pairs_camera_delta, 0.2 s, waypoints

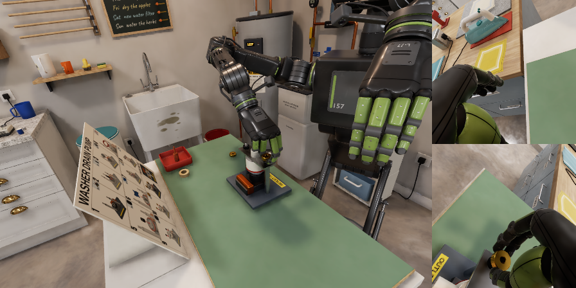R 138 32 603, 13 87 48, 47 37 -80, 18, tips 15 30 124, 24 62 125, 6 64 126, -9 40 57, -21 40 52. L 243 -14 356, 12 86 49, 64 -45 62, 96, tips 15 12 123, 21 -106 124, 4 -106 125, -13 -107 122, -28 -104 102. Base. Camera 496, -12 -86 -49

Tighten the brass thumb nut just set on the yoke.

R: position x=-1 y=-2 z=-2 rotation rx=+1.9 ry=+16.6 rz=+9.1 grip=-15 thumb thumb_x=+1 thumb_y=+13 thumb_z=-4 index index_x=-2 index_y=-8 index_z=-3 middle middle_x=+0 middle_y=-9 middle_z=-4 ring ring_x=-1 ring_y=+1 ring_z=-1 little little_x=+0 little_y=+0 little_z=+0 | L: position x=+0 y=+0 z=+0 rotation rx=-0.1 ry=+0.0 rz=+0.0 | base forward=+0 left=+0 turn_left=+0.0
